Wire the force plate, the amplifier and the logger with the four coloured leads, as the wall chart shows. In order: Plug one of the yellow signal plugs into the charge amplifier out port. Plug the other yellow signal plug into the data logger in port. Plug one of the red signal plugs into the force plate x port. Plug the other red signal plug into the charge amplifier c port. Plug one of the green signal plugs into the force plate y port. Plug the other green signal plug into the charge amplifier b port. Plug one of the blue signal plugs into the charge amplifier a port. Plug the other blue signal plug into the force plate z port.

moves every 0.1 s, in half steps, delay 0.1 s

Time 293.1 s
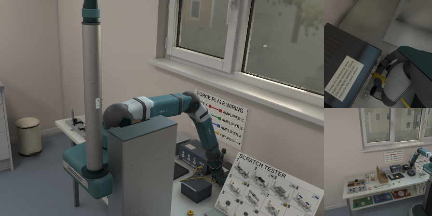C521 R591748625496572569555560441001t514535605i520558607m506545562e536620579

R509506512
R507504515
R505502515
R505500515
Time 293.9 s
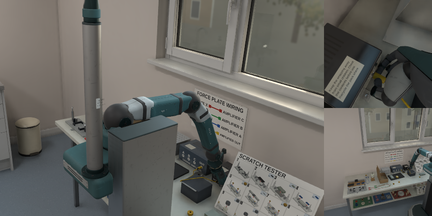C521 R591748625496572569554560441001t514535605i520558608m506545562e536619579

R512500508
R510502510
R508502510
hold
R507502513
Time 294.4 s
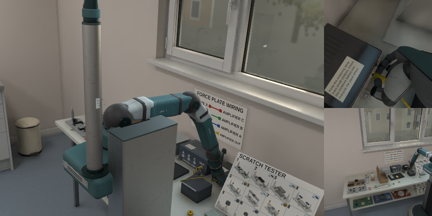C521 R591748625496572569554560441001t514535605i520558608m506545562e536619579

hold
R508502510
hold
R504504507
R499508504
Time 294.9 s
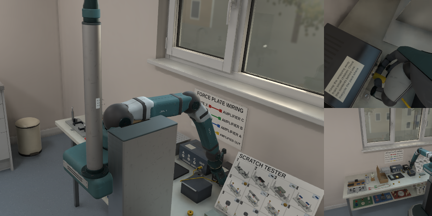C521 R591748625496572570555560441001t514535605i520558608m506545562e536619579

R497508505
R497506503
R498506502
hold
hold
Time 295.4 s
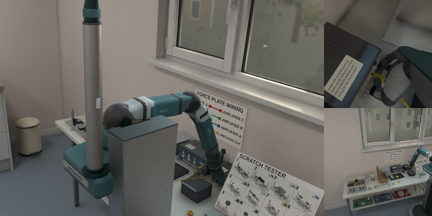C521 R590748625496572570555560441002t516535605i520558607m506545562e536619579

Rt501507497i500493496
R498506502500500500500t499500500i500499500
Rt500498501i500502500
Rt500496500i500504500
Rt500496501i500504500
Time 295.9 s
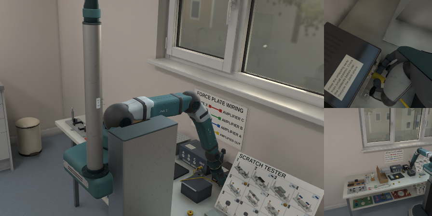C521 R590749625497572570555560441005t516532606i520560607m506545562e536619579

hold
Rt499499499
hold
hold
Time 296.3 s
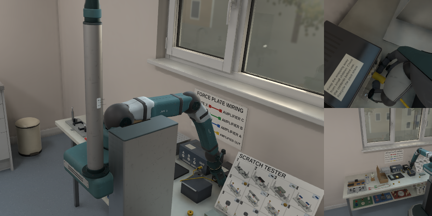C521 R590749625496572570555560441009t515529605i520562608m506545562e535620579

Rt500500499
hold
Rt500501500
hold
R495498495
R487498486
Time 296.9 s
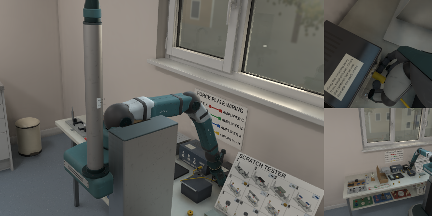C521 R590749625496572570555560441009t515530605i520562608m506545562e535619579

R486498484
R492498491
hold
Rt500501499
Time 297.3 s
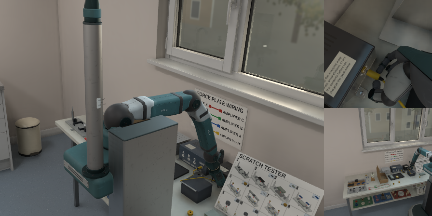C521 R588749623496572570555560441009t515530605i520562608m506545562e536617579

hold
Rt502499501i498495500m500499512
hold
Ri500495500
Ri501495500m500500503
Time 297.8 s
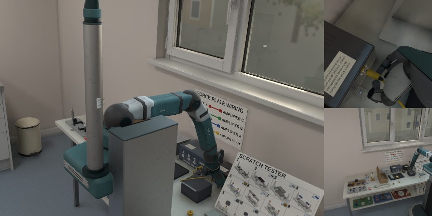C521 R588749623496572570555560441007t517529606i518558608m506544573e536617579

Ri501495500
Ri500495500
Rt501502500i500499499
Rt501506498i501497497m500500498
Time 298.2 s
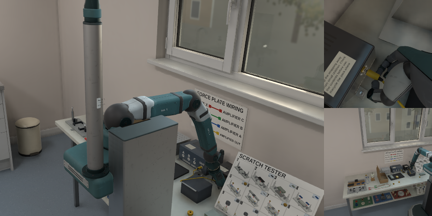C521 R588749623496572570555560441005t517529606i519554609m506543574e536617579

Rt501509496i501494495m500500497
Ri502492495m500500497
Rm500500497
Rt500505497m500500497
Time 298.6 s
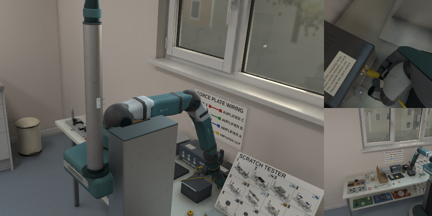C521 R587749623496572570555560441001t518533606i520555608m506544571e536617579

Rm500500497
Ri499492495m500500497
hold
R503500503t500508495i500488493m500500497
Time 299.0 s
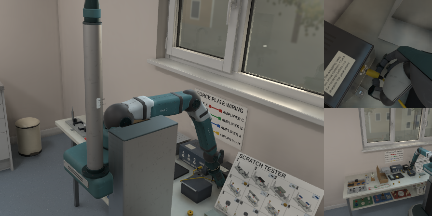C521 R587749623496572570555560441001t518533606i520556608m506544568e536617579

R504502507t501510494i502486491m500500497
R506502511m500500497
R508500510m500501498
R511498512
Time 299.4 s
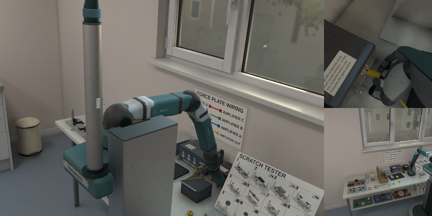C521 R588749624496572570555560441000t517534605i519555607m507544564e535618579

R511498514i502487493m500501499
R513496514
R515496513500498498500
R515496513
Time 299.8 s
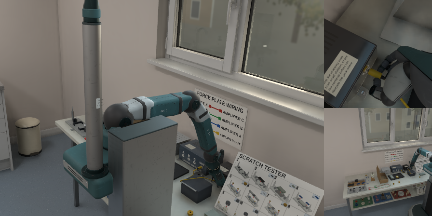C521 R588749624496572570554560441000t516535605i520555607m506545563e535619579

R515496515
R517496513
hold
hold
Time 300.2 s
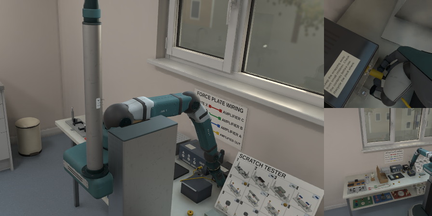C521 R588750625496572569555560441000t516535605i520552607m506545562e535620579

R512494508
R511494506
Rt503510494i502488493
Rt503512493i502487492
hold
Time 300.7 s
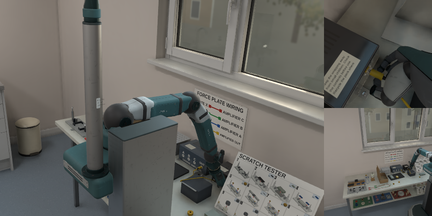C521 R589750625496572569555560442000t516535605i519551607m507545562e535620579

hold
R508494507
R506496507
R508496509
R510496508
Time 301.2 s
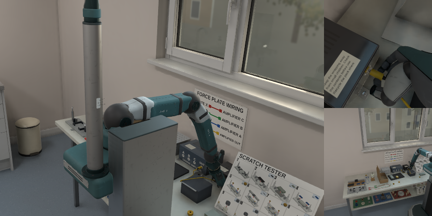C521 R588750625496572570555560442000t516536605i519551607m507545561e535620579

R511496506
R513496505
R512496508t503514493i503488493
R510496508
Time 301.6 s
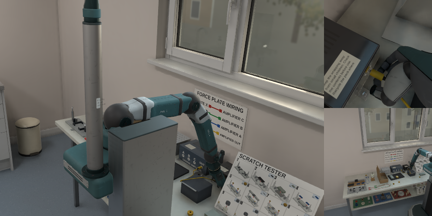C521 R589751625496572569555560442000t516536606i520548606m507545561e535621579

R508494510t503515493i502488493
R506492509t504515492i502491493
R508490507500500500500
R507488505
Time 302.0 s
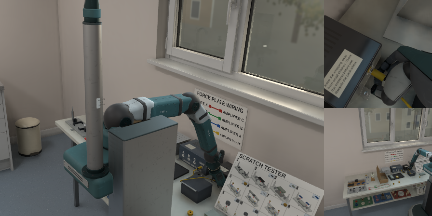C521 R589751626496572570555560442000t515538606i520548607m507546561e535621580

R509488502t504512493i502492493
R512488499
R512490497
R512492497
